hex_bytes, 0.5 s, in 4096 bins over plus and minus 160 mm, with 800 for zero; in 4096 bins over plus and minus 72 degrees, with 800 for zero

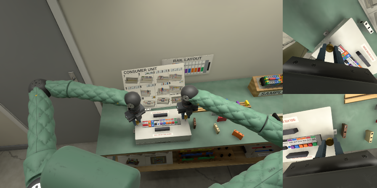R 184 878 602, 0 100 0, 99 0 12, 25. L -112 879 582, 0 100 0, 82 0 57, 24. Camera 992, -7 73 68, 100 10 0

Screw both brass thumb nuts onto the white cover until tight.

7D3801885800800800FFF82780588B800800800FF6
